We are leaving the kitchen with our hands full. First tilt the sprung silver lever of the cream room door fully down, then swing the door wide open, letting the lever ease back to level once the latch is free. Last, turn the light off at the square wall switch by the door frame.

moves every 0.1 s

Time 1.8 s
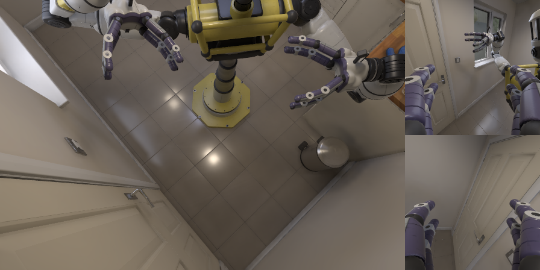C576 R450676353532513406415461465202t529383735i529616735m471616735r471384735e329733456 L583697357400507500501504600202t529617735i529383734m471383734r471617734e711796386

Rt500501500i500499500m500499500r500501500
R497503497500499500500t500512500i500488500m500488500r500512500
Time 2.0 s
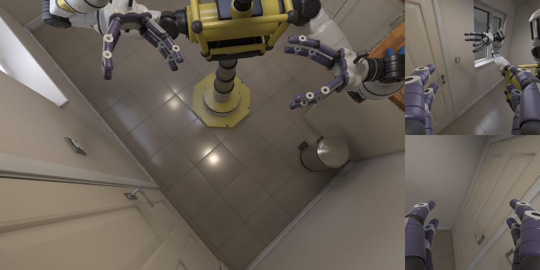C576 R450676353533513406415461465202t529384735i529615735m471615735r471385735e329733455 L583697357400507500501504600202t529617735i529383734m471383734r471617734e711796386

R493508492500497499500
R489512488500496499500t500510499i500489499m500489499r500511499
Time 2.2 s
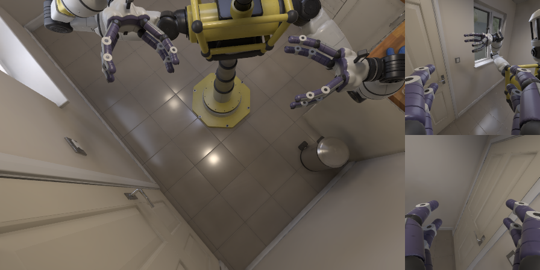C576 R449678351535512407416461463184t529395735i529605735m471605735r471395735e328738452 L583697357400507500501504600202t529617735i529383734m471383734r471617734e711796386

R487513486501496499500t500506499i500490499m500490499r500510499
R487515485501495499500t500505500i500489500m500489500r500511500
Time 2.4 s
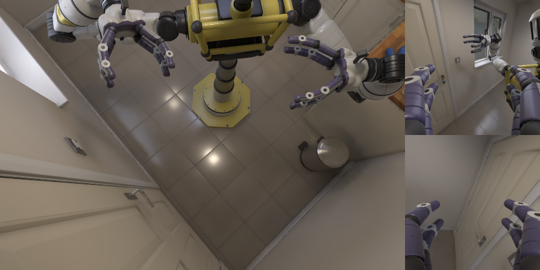C576 R446681349539512409417462459174t529399734i529598734m471598734r471402734e327747445 L583697357400507500501504600202t529617735i529383734m471383734r471617734e711796386

R485520480501495499500t500506500i500488500m500488500r500512500
R482525475501495499500t500508500i500488500m500488500r500512500e506558464
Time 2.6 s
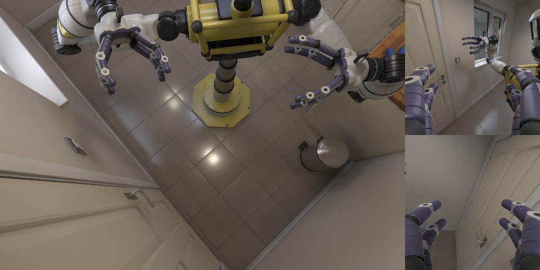C576 R443686344543512411419462455163t529403734i529591735m471591735r471409735e328759435 L583697357400507500501504600202t529617735i529383734m471383734r471617734e711796386

R480530471502495500500t500508500i500488500m500488500r500512500
R480534468502495501500t500508500i500488500m500488500r500512500
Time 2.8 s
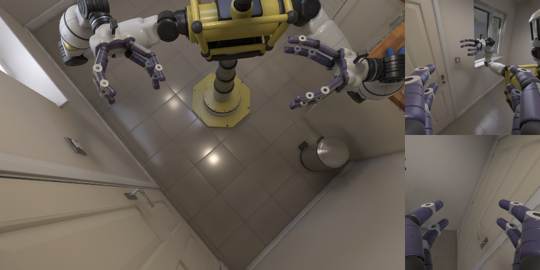C576 R439692339548513413421462451150t529408734i529584734m471584734r471416734e330773428 L583697357400507500501504600202t529617735i529383734m471383734r471617734e711796386

R482538464502496502500t500508500i500488500m500488500r500512500
R484541463502498502500t500509500i500488500m500488500r500512500
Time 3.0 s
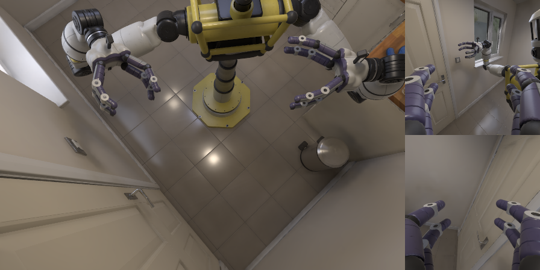C576 R436699333551514415424462448141t529412734i529578734m471578734r471422734e334787421 L583697357400507500501504600202t529617735i529383734m471383734r471617734e711796386

R488541465503500504500t500510500i500488500m500488500r500512500e515541486
R490542465503502505500t500510500i500488500m500488500r500512500
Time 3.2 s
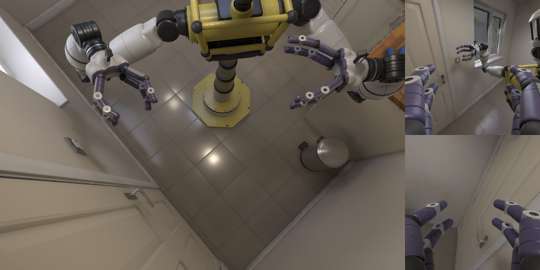C576 R433709324552517416426460446124t529420734i529569734m471569734r471431734e338798417 L583697357400507500501504600202t529617735i529383734m471383734r471617734e711796386

R493543463503504506500t500510500i500488500m500488500r500512500
R496543464503506507500t500510500i500488500m500488500r500512500
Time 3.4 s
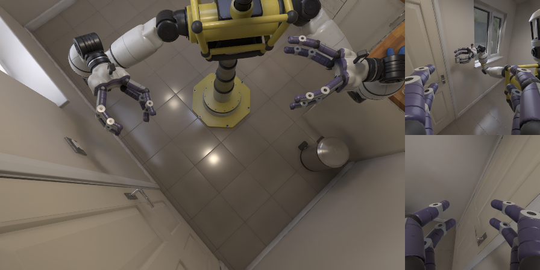C576 R431717317551519416426459446113t529425734i529564734m471564734r471436734e340804416 L583697357400507500501504600202t529617735i529383734m471383734r471617734e711796386

R498542466504507508500t500510500i500488500m500488500r500512500
R500543465504508510500t500512500i500488500m500488500r500512500
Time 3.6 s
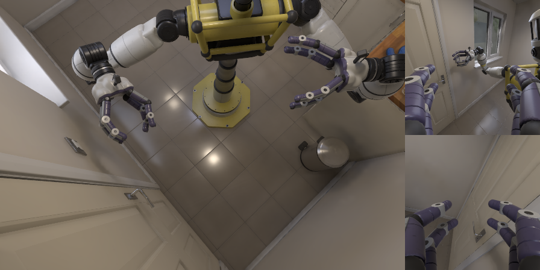C576 R431728308545525414427455449096t529433734i529555734m471555734r471445734e340806417 L583697357400507500501504600202t529617735i529383734m471383734r471617734e711796386

R503543466504509511500t500512500i500488500m500488500r500512500
R505542467504510511500t500512500i500488500m500488500r500512500
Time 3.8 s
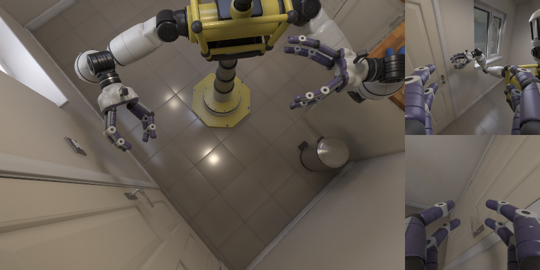C576 R431737300537531412428450452081t529441734i529547735m471547735r471453735e339802419 L583697357400507500501504600202t529617735i529383734m471383734r471617734e711796386

R505533475503509509500t500512500i500489500m500489500r500511500
R504523483502507507500t500512500i500495500m500495500r500505500
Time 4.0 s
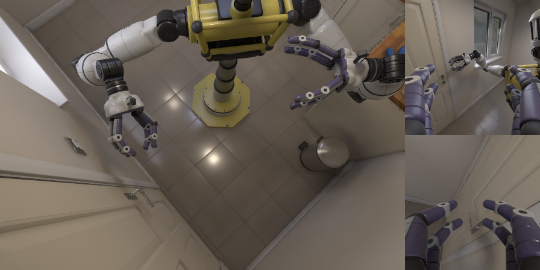C576 R432744295530535411428447455066t529449734i529541734m471541734r471459734e336795421 L583697357400507500501504600202t529617735i529383734m471383734r471617734e711796386

R504516488502506506500t500512500i500496500m500496500r500504500e492468500
R504515488502505505500t500512500e493467500
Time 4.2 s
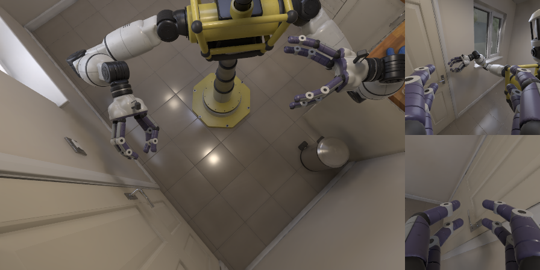C576 R433747293524537410428445458057t529456734i529539734m471539734r471461734e334789421 L583697357400507501501504600202t529617735i529383734m471383734r471617734e711796386

R503515487502504505500t500503499i500491498m500491498r500509498e496472497
R502516488503504505500t500504500i500499500m500499500r500501500e502486487
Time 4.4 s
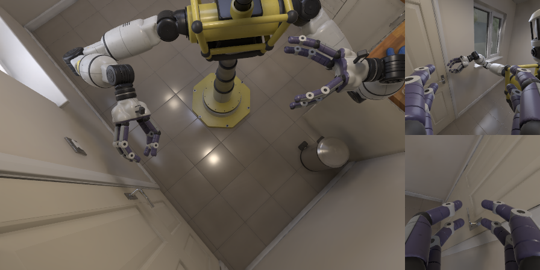C576 R433751290520539410429443459050t529460734i529535734m471535734r471465734e333783420 L583697357400507501501504600202t529617735i529383734m471383734r471617734e711796386

R502514488503504505500t500507498i500489497m500489497r500511497e511507472
R504514488502505505500t500500501i500503501m500503501r500497501e517517465
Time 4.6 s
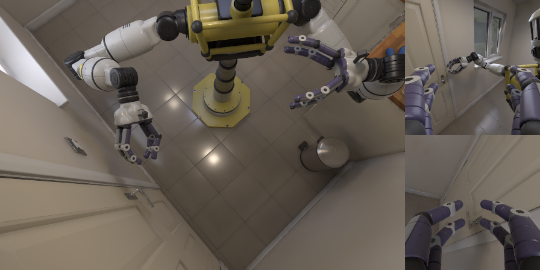C576 R434754287516541410430441460042t529464733i529532733m471532733r471468733e335783415 L583697357400507501501504600202t529617735i529383734m471383734r471617734e711796386

R505515488503505505500t500500501e519518463
R505513488502505505500
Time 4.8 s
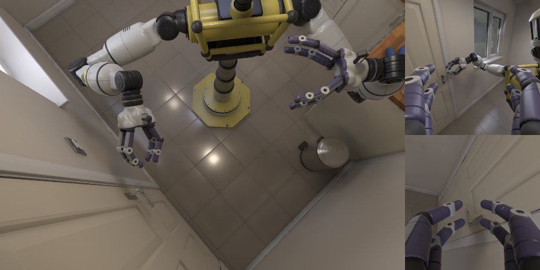C576 R434756286513543411430440461048t529462734i529535734m471535734r471465734e339787408 L583697357400507501501504600202t529617735i529383734m471383734r471617734e711796386

R505516486503507507500
R507522482505510510500
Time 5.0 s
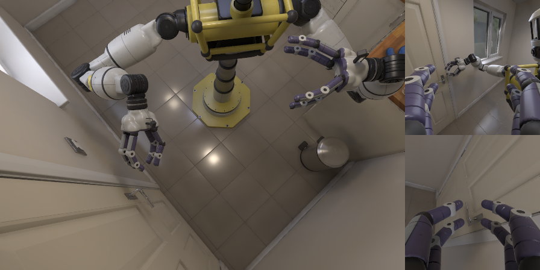C576 R435761282505546411432436463049t529462735i529537734m471537734r471463734e343790401 L583697357400507501501504600202t529617735i529383734m471383734r471617734e711796386

R510525478506511511500
R511526477507512512500
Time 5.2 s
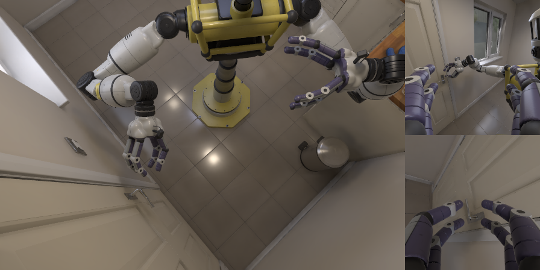C576 R437767277494550413435433465049t529463735i529537734m471537734r471463734e350792389 L583697357400507501501504600202t529617735i529383734m471383734r471617734e711796386

R511525477508513513500
R511523478508514514500e547494445
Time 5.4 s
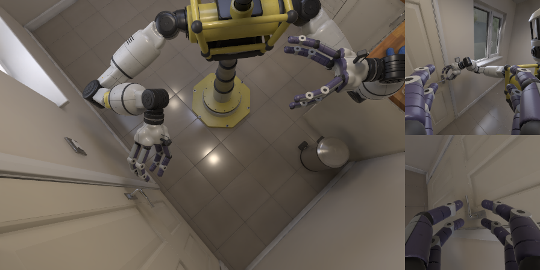C576 R439772272482554418438429467049t529463735i529537734m471537734r471463734e359793378 L583697357400507501501504600202t529617735i529383734m471383734r471617734e711796386

R511521480508513513500e537481455
R508515485507510510500e526477468
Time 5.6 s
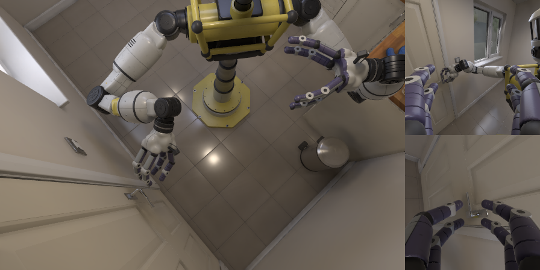C576 R440776269472555421441426468049t529463735i529537734m471537734r471463734e367790368 L583697357400507501501504600202t529617735i529383734m471383734r471617734e711796386

R504510489506507508500e518477478
R503508491505505506500e511473485
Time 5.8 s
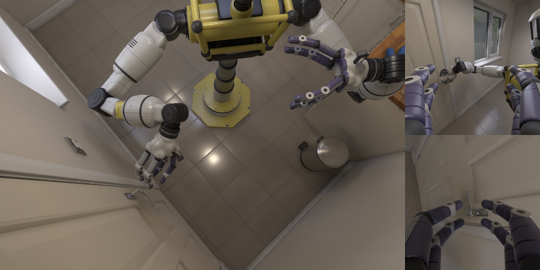C576 R441778267464556426444423468049t529463735i529537734m471537734r471463734e371785363 L583697357400507501501504600202t529617735i529383734m471383734r471617734e711796386

R504509491505505505500e506460488
R504509491505505505500e504452490
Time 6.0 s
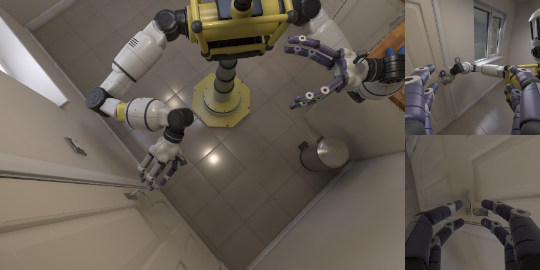C576 R441780265458557429447422468049t529463735i529537734m471537734r471463734e373777360 L583697357400507501501504600202t529617735i529383734m471383734r471617734e711796386

R503507491505505505500e505450491
R502507492506504505500e508455491
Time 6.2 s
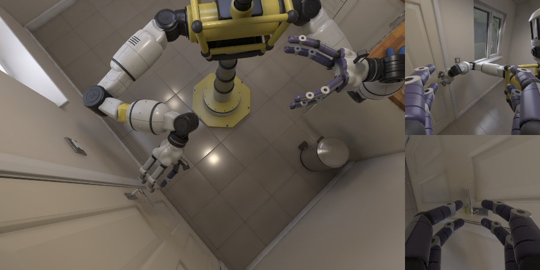C576 R441782263451556434450419469049t529463735i529537734m471537734r471463734e375767357 L583697357400507501501504600202t529617735i529383734m471383734r471617734e711796386

R503508491507504505500e512457491
R504508490508505505500e519452489
